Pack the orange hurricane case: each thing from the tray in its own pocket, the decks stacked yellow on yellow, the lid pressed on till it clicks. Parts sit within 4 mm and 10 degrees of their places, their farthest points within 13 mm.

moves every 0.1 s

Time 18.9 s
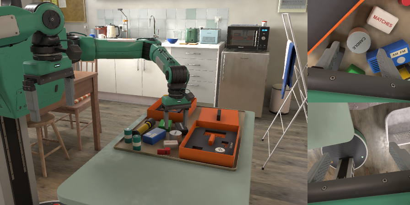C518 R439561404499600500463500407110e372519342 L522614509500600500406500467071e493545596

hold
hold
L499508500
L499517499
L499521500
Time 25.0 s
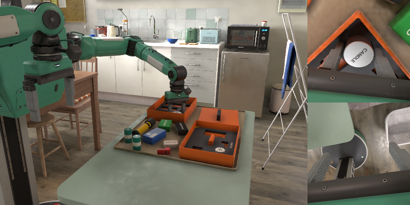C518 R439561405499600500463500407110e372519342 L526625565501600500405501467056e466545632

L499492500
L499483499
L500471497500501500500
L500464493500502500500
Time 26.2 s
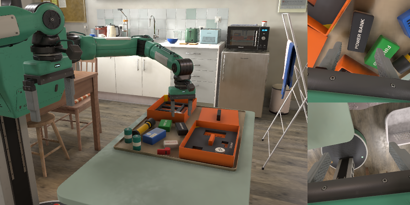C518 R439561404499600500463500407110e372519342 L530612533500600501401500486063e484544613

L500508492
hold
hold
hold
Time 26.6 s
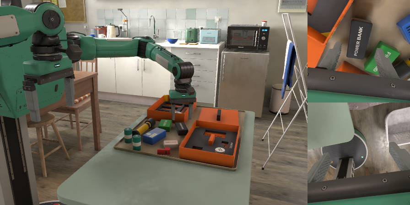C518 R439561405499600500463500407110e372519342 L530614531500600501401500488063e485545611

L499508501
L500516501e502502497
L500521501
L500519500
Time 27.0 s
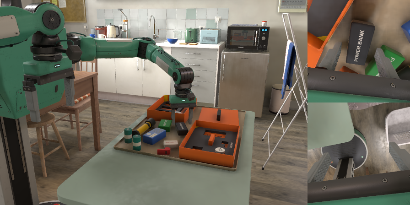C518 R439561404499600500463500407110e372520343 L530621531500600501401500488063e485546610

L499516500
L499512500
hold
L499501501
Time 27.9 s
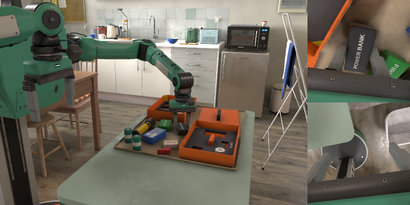C518 R439561404499600500463500407110e372519343 L530625531500600500401500488044e486548610

hold
L499499501500500500495
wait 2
L499499500
L499495500
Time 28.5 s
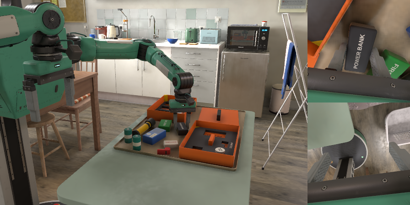C518 R439561404499600500463500407110e372519343 L530625531500600500401500488044e485548610

L499488500
L499476502500496499500
L498463505500490500500
L497455511500485500500
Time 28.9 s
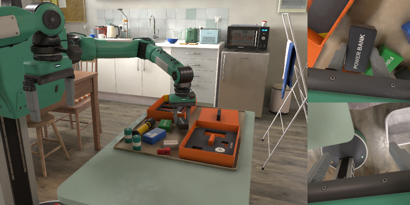C518 R439561404499600500463500407110e372519343 L530617532500600500402500481044e484545612

L496455521500483500500
L495462531500482500500e483486524
L494470540500482500500e479489527
L492478545500482500500e474493529
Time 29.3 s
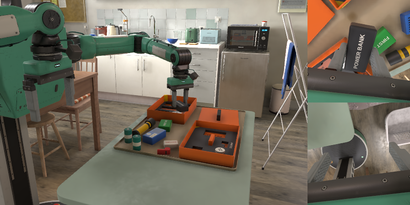C518 R439561404499600500463500407110e372519342 L528601544501600500410501457044e477540622

L491485548500482500500e471497530
L492491550500482500500e470499529
L492496551501482501500e469500527
L491499551501481501500
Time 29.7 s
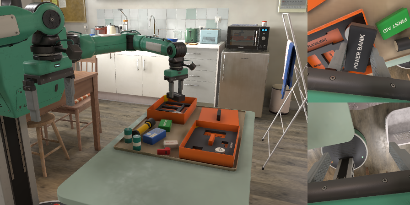C518 R439561405499600500463500407110e372519342 L524597565500600500424500435044e463539635

L491502550500481500500
L492505550500482499500
L492509549500482500500
L492516545501482500500
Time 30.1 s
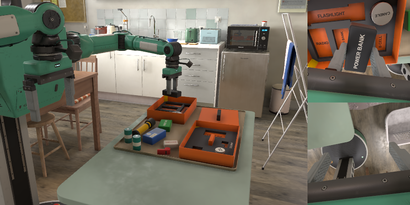C518 R439561405499600500463500407110e372519342 L520600586500600500445500417044e448540644

L493524539501483500500
L495527528500485500500
L497524515500489500500
L498516505500493500500
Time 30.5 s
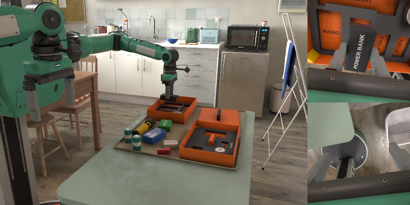C518 R439561405499600500463500407110e372519342 L518611598500600500464500407044e441540647

L498507500
hold
hold
L499497500
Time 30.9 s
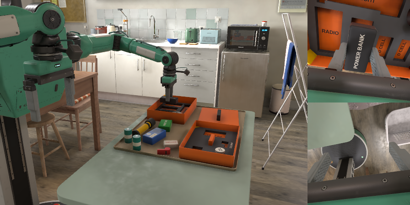C518 R439561405499600500463500407110e372519342 L518613599500600500466500406044e441540647

hold
hold
hold
L499497499
hold
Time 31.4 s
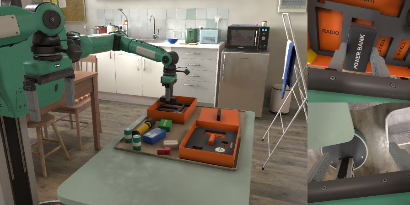C518 R439561405499600500463500407110e372519342 L518612599500600500466500406044e441540647

hold
hold
L498508499
L498517499500499499500
L498522499
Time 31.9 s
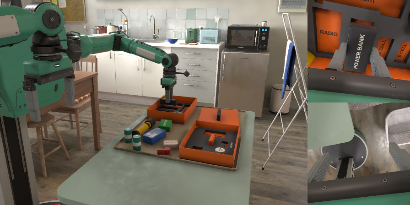C518 R439561405499600500463500407110e372519342 L518616598500600500467500406044e442540647

L498521499
L499517499
L499512500
L499505500
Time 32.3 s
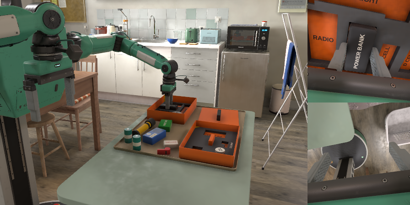C518 R439561405499600500463500407110e372519342 L518624598500600500467500406044e444541646

hold
hold
hold
L498499500500500500510
L498499500500500500505
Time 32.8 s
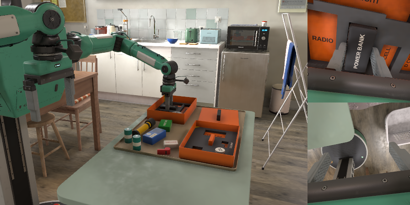C518 R439561405499600500463500407110e372519342 L518625598501600500467500406054e444541646

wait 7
L499499499
hold
hold
L499499500
L499498500
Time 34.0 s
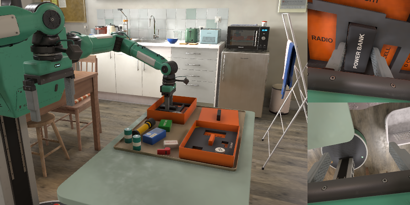C518 R439561405499600500463500407110e372519342 L518625598500600500467500406049e444541646

L499491500
L499482499500498500500
L496475494501492500500
L494472488501485500500
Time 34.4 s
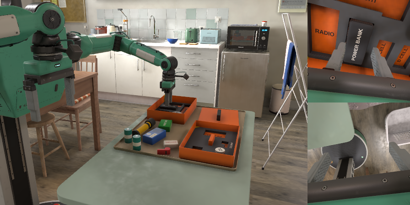C518 R439561405499600500463500407110e372519342 L517617597500600501474501403049e442541647

L490474480500482500500
L487479473500481500500
L484485469500481500500
L484489467500481500500
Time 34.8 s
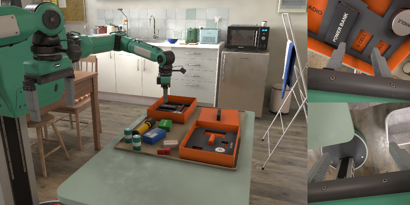C518 R439561405499600500463500407110e372519342 L512610585501600501502501400049e444540646

L484493467500480501500
L483495466499480501500
L483496466499481500500
Re500500500 L483497467500481500500e517499490
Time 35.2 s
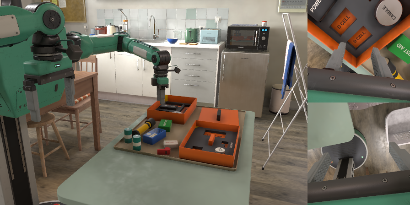C518 R439561405499600500463500407110e372519342 L506608571500600501530501405049e449541644

L483498466500480500500
L484498466500480500500
L483500466499481501500
L483500466499481501500
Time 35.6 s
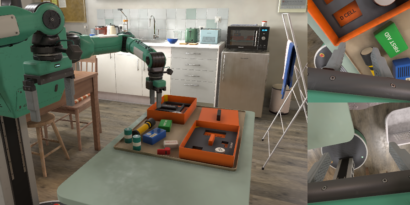C518 R439561404499600500463500407110e372519343 L500608557499600500555501417049e457541639

L483500466500480500500
L483501467500480500500
L483502467500480500500e525501479
L484504467500481500500e526499477
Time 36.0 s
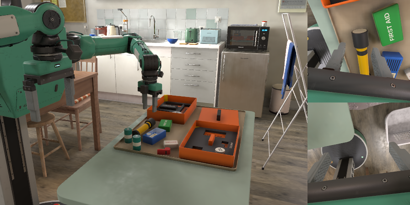C518 R439561405499600500463500407110e372519343 L493609542499600501577501436049e467542631

L485506467499481500500e525502475
L485509470499482500500
L488511479499485500500
L493511488500489500500
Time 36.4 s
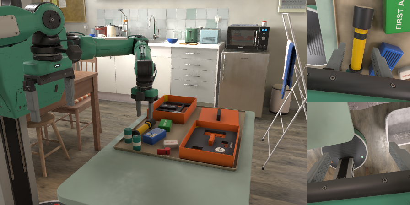C518 R439561404499600500463500407110e372519343 L489613531500600500590500456049e476544623

L497507495
hold
hold
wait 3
L499499501
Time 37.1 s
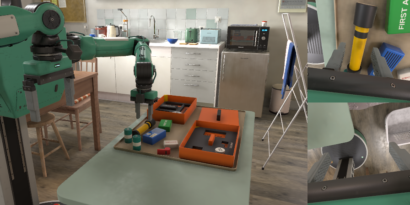C518 R439561404499600500463500407110e372519342 L488614531499600500591500458049e477545621

hold
hold
hold
L501508500
L501517499500499499500
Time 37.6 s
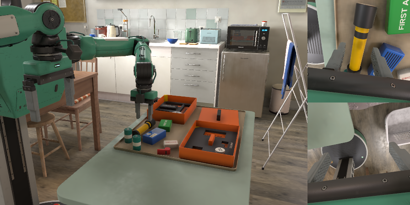C518 R439561404499600500463500407110e372519343 L489616531500600500591500458049e477545621

L500521499
L499520500
L499516500
L499512501
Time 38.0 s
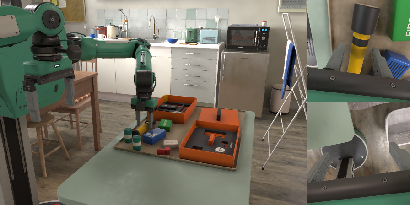C518 R439561404499600500463500407110e372519343 L489624530500600500591500459049e478548620

hold
hold
L499500500
L499500500500500500477
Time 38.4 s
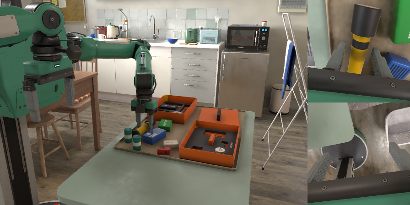C518 R439561404499600500463500407110e372519343 L489626530500600500591500459049e478549620

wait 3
L499499500500500500497
L499499500500500500497
L499499500500500500497
hold
hold
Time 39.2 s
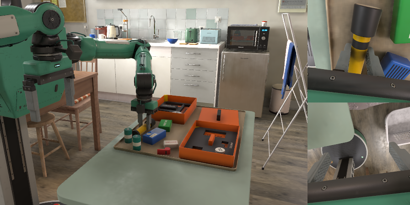C518 R439561404499600500463500407110e372519343 L489626530500600500591500459028e478549620

L500491501500501500500
L500483501500502500500
L500480501500508499500
L501481502500515499500
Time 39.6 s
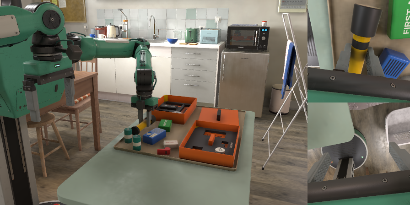C518 R439561404499600500463500407110e372519343 L489621531500600500589500455028e477547621

L503482505500519500500e498490502
L505482507500519500500e496489506
L507484510500519500500e494492507
L508486511500519500500e493495508
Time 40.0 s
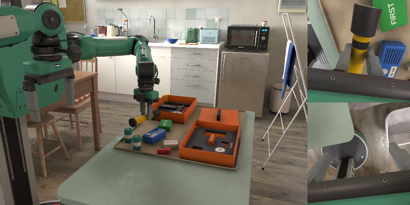C518 R439561404499600500463500407110e372519343 L491614533500600500573500432028e475544623

L510488512500519500500e493495508
L510490513500520499500e492495509
L511491514501520499500
L511492514501519500500
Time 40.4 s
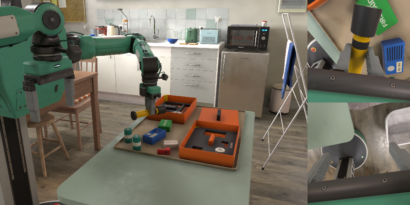C518 R439561404499600500463500407110e372519343 L496610539501600500551500414028e471542627

L511493514500519500500
L512495515500519500500
L512495515500519499500
L512496514500520499500
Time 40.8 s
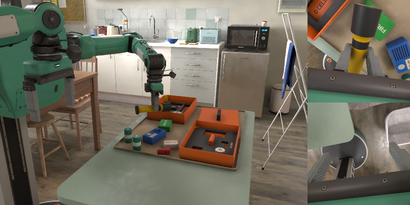C518 R439561405499600500463500407110e372519343 L501607545501600500525500403028e468541631

L511496515500520500500
L511497515500519500500
L512497515500519500500
L512497515500519499500
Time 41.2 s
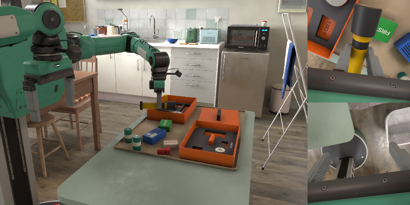C518 R439561405499600500463500407110e372519343 L506606551501600500497500400028e464541634

L512498515500520499500
L512498515501520499500
L512498515501519500500
L511498514500519500500e498497502
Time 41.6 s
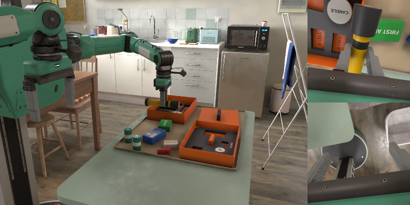C518 R439561405499600500463500407110e372519343 L511606558501600500469500405028e461541636

L511499515500519500500e497496504
L512499515500520499500
L512500515500520499500
L512499515500519500500
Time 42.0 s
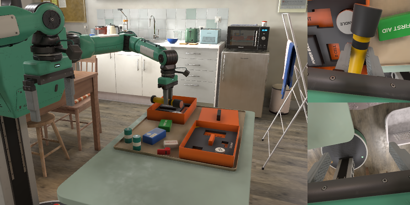C518 R439561405499600500463500407110e372519342 L516606564501600499443500418028e459540637

L511499515500519500500
L511499515500519499500
L512499514500520499500
L512499515501520500500
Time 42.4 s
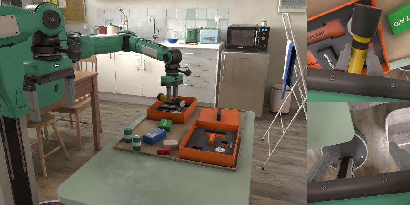C518 R439561405499600500463500407110e372519342 L521606570501600499422500437028e458540638

L512500515501519500500
L511500514500519499500
L511500514500519499500
L512500515500520500500
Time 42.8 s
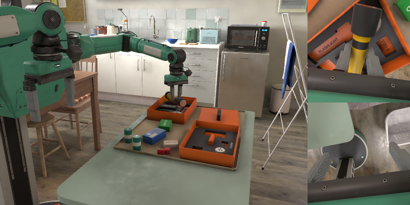C518 R439561405499600500463500407110e372519343 L527607577501600499408500461028e457540639

L512500515500520500500
L511501515500519499500
L511501515500519499500
L511502514501519500500
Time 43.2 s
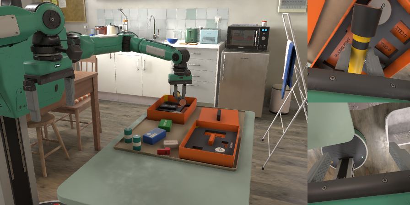C518 R439561405499600500463500407110e372519342 L532608583501600498401500489028e457541639

L512502514501520500500
L511503514500520499500
L510505513500519499500e504498498
L509507512500518500500
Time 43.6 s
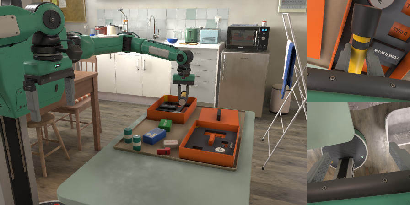C518 R439561405499600500463500407110e372519342 L537610589500600499402500517028e458541638

L507507508500515500500
L503507504500510500500
L500504501500505499500
hold
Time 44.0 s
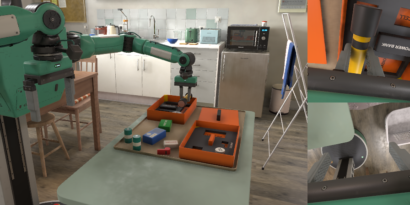C518 R439561405499600500463500407110e372519342 L539613592500600499406500533028e459541637

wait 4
L499498499
hold
hold
hold
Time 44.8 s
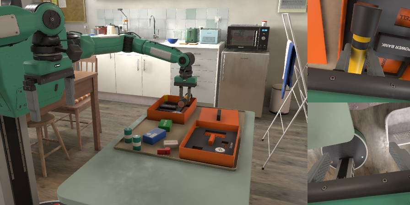C518 R439561405499600500463500407110e372519342 L539613592500600499406501533028e459541638

L497507499501500500500
L496517499502500500500
L496522500
L498521500
